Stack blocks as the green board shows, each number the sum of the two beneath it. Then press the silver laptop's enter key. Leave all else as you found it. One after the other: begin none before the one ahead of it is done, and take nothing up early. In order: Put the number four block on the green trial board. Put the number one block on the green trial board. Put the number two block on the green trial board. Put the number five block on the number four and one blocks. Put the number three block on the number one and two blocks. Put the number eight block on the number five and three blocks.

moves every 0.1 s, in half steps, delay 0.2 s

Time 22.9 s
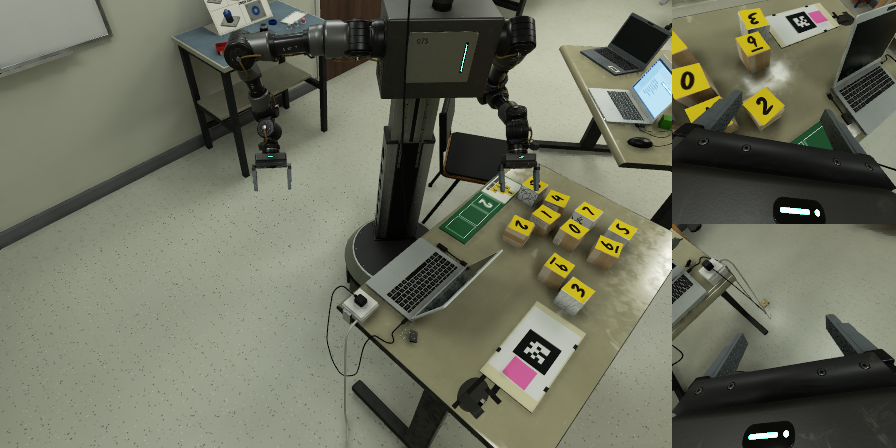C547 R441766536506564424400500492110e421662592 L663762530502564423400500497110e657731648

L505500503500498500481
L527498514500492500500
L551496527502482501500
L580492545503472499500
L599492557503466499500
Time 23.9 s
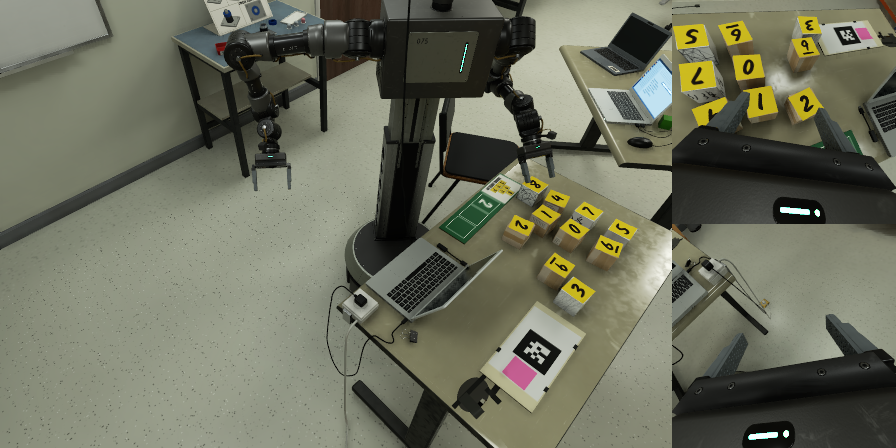C547 R441766536506564424400500492110e421662592 L688760544524566429405500468091e661722659

L583534549504460500500
L559564534502460501500
L536590522502460501500
L515602509502464501500
L504602505503468502500
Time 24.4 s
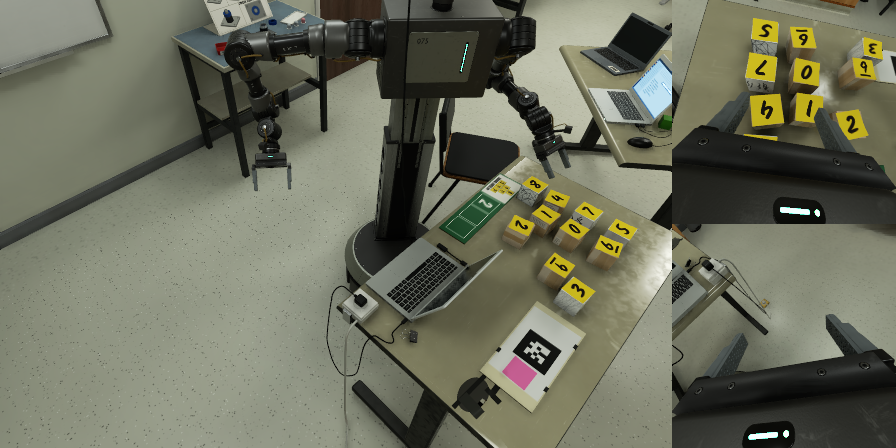C547 R441766536506564424400500492110e421662592 L710765557545568442422499438091e657721661

L499582502503474502500e437538438
L497558501503482499500e474520465
L499530502
hold
hold
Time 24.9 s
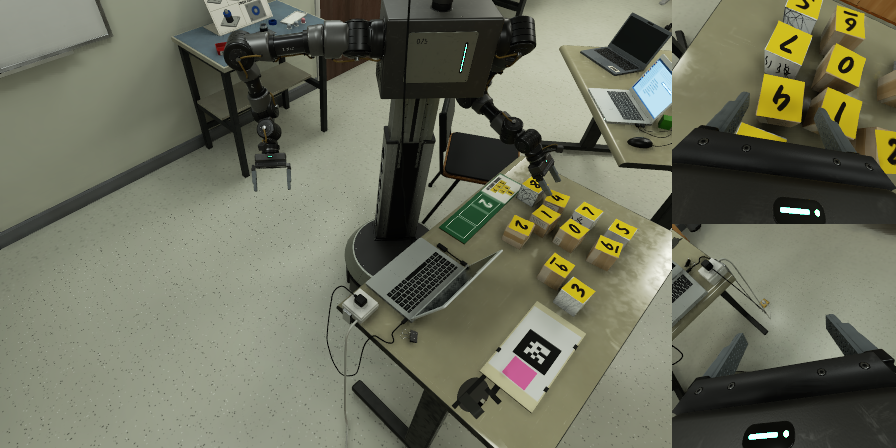C547 R441767536506564424400500492110e421662592 L712786559557569456439500421091e637733646

hold
hold
hold
L512518491
L525536483
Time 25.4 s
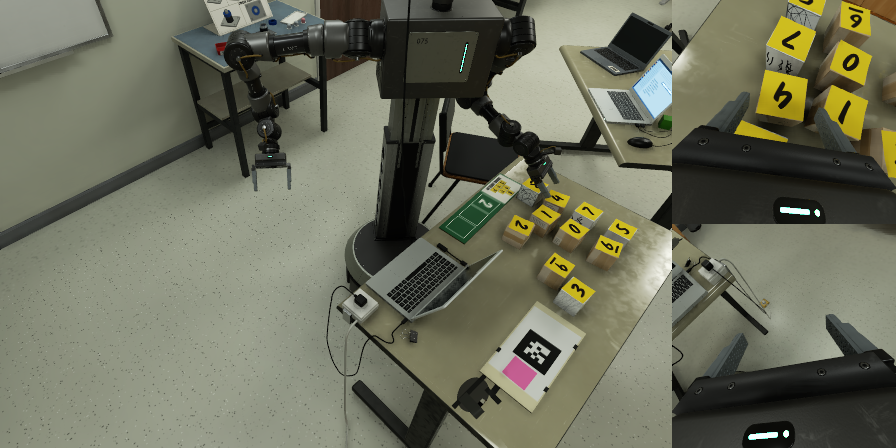C547 R441767536506564424400500492110e421662592 L712788559558569457440500420091e637733645

L535550474
L533550473
L527542479
L517530487
L508514495
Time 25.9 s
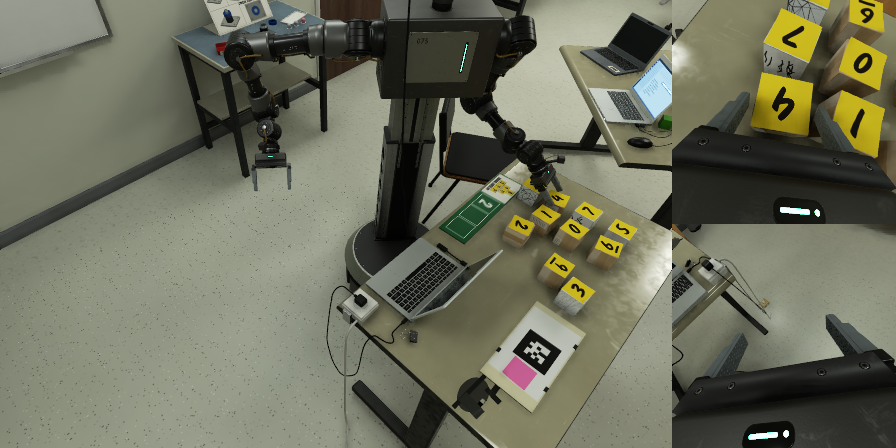C547 R441766536506564424400500492110e421662592 L718796555558569457440500420091e643737640

hold
hold
L500502500499500502481
hold
hold
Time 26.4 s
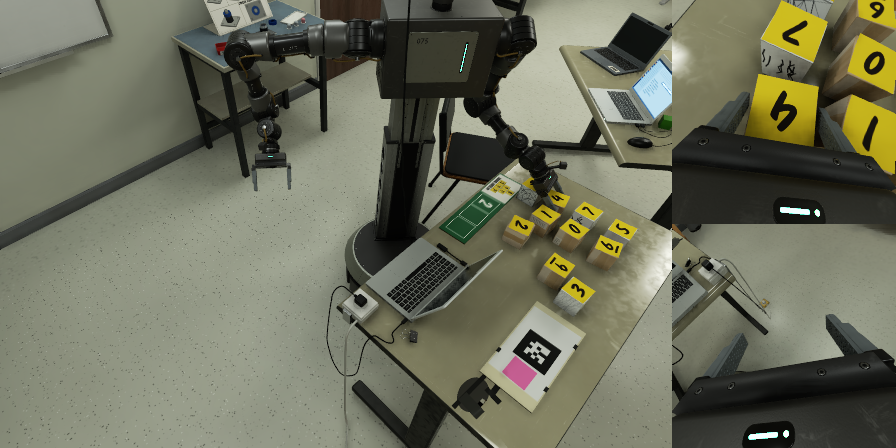C547 R441766536506564424400500492110e421662592 L720800553558569457440500420091e645738637

hold
L500496500
L500478500
L500458500
L500452500
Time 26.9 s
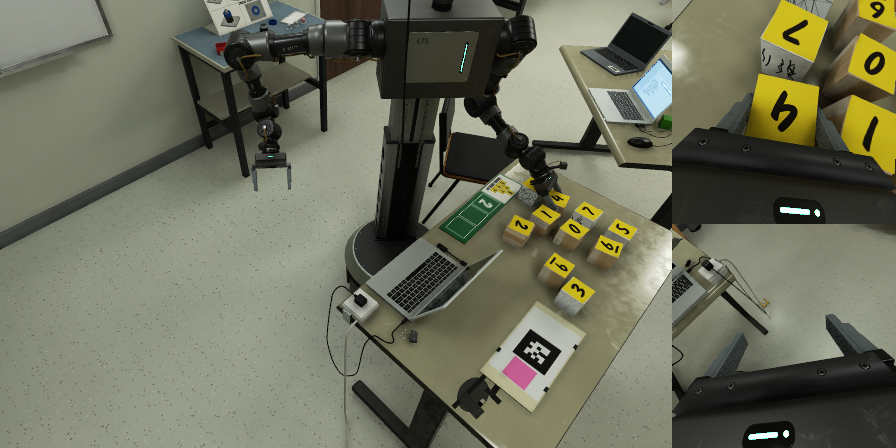C547 R441766536506564424400500492110e421662592 L720800553557569456440499420078e646738637

L500460500e494498506
L500476500e493500500
Le496500500
L500498500
hold
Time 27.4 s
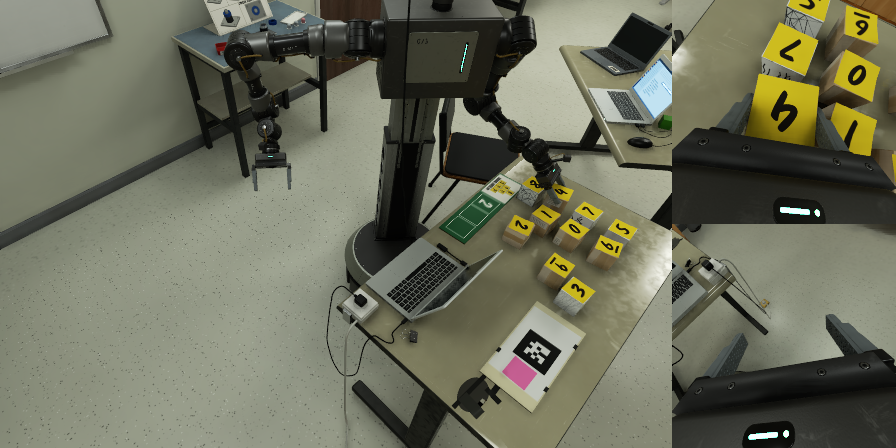C547 R441766536506564424400500492110e421662592 L720791553557570456440499420078e645737639

hold
L497472498501508498500
L493442496501520498500
L485418493500530500500
L476412492499538502500
L462420488500542500500
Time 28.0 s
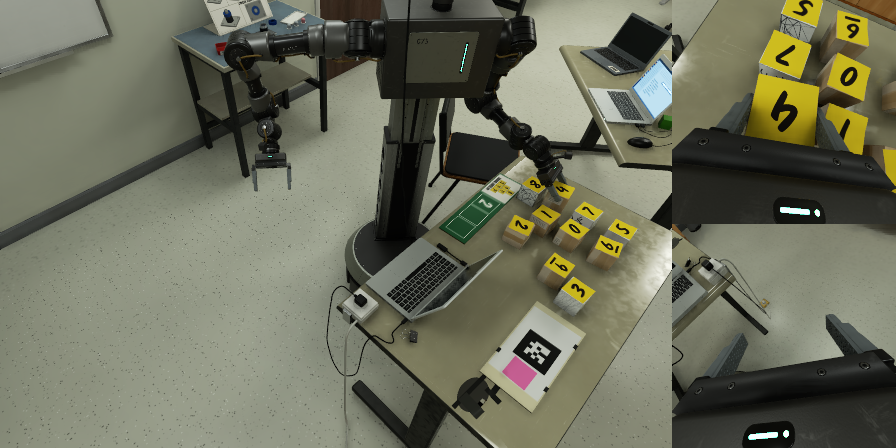C547 R441766536506564424400500492110e421662592 L720788553556569455437500422078e648735643

L450432486500544500500
L437452484500542500500
L426464482499542502500
L416480481499542502500
L407494480500542500500
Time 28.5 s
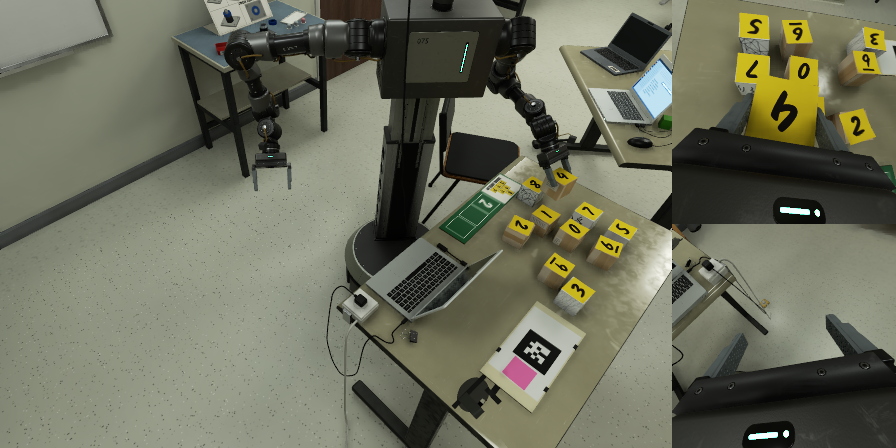C547 R441766536506564424400500492110e421662592 L709768550537569438414500449078e668721658

L399510480500542500500
L391518479500542500500
L384524478499542502500
L384526478499542502500
L388526480500542500500
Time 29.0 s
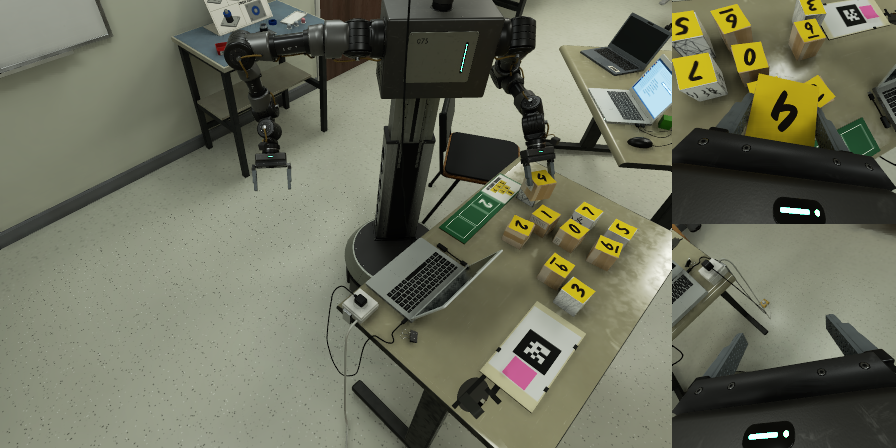C547 R441766536506564424400500492110e421662592 L686768545513570429402500483078e671718659

L388524480500542500500e485528474
L385524480500542500500
L385526480499542502500
L387526482500542500500
L388526483500542500500
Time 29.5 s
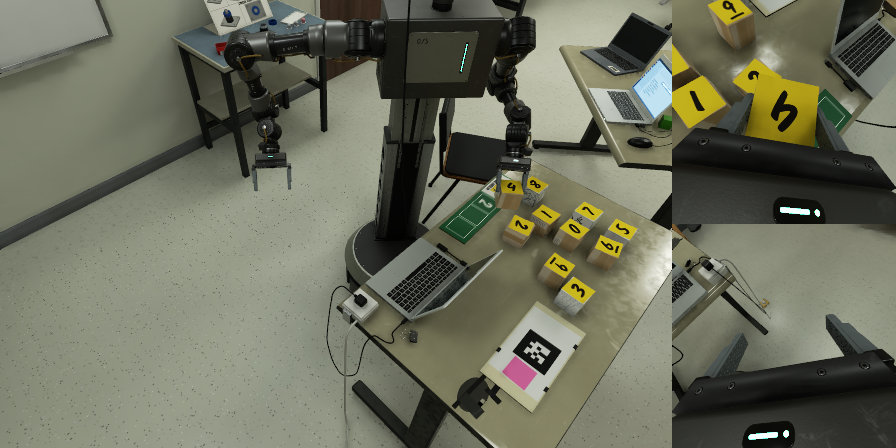C547 R441766536506564424400500492110e421662592 L657774540487569429402500519078e666725654

L396532482502542501500
L405542483502540501500
L420556481500540500500
L433566482500538500500
L457564485500530500500e538520434
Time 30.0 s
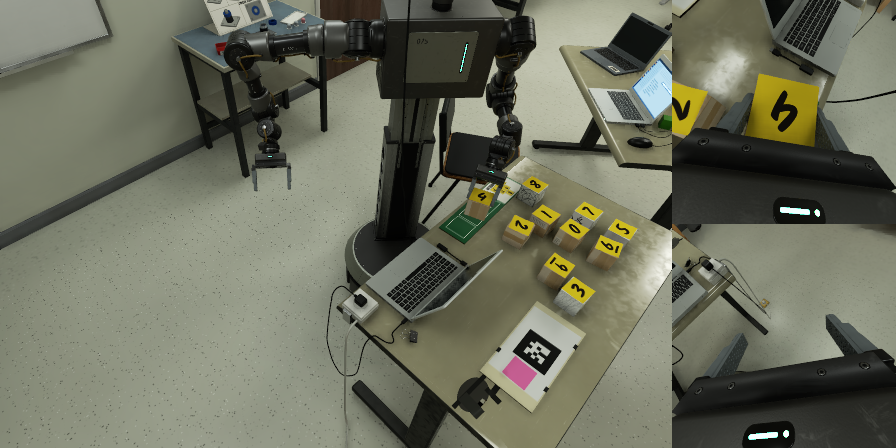C547 R441766536506564424400500492110e421662592 L630782535463570439415500552078e666733642

L476554490502522501500e556508443
L493540496500512500500e557500458
L499528497e541496471
L502514501
L502504501500500500500
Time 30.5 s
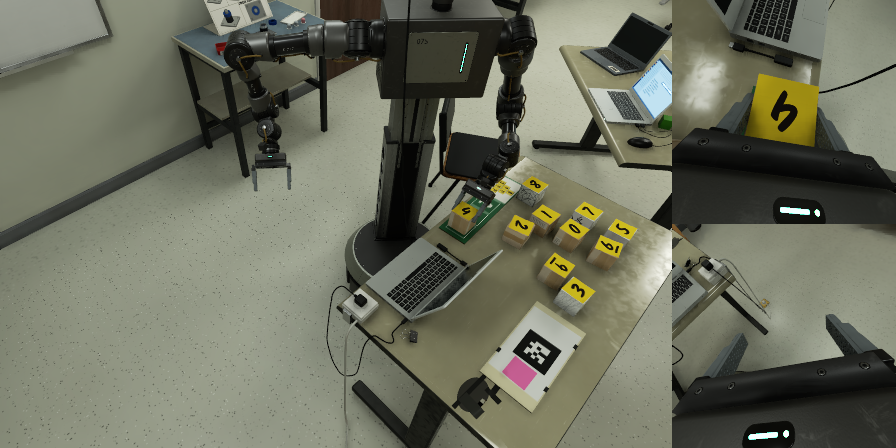C547 R441766536506564424400500492110e421662592 L620797531449569449429500571078e674738627

hold
hold
hold
hold
L500500500500500500524
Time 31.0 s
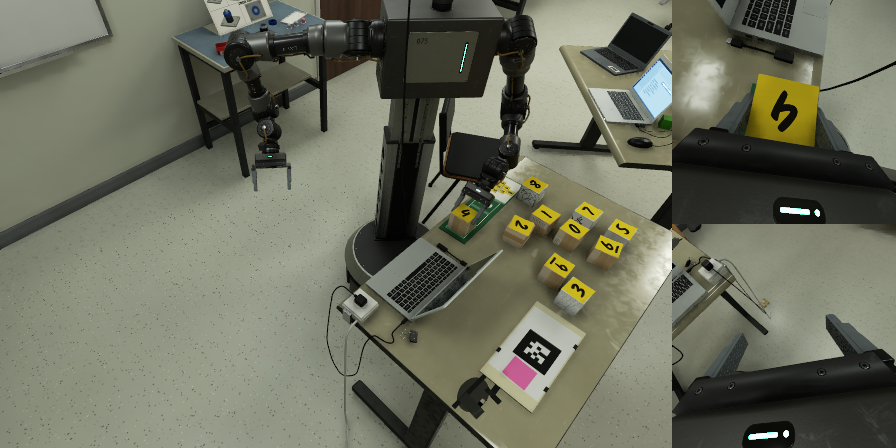C547 R441767536506564424400500492110e421662592 L620799532449569449429500571078e677737626

hold
hold
hold
hold
hold
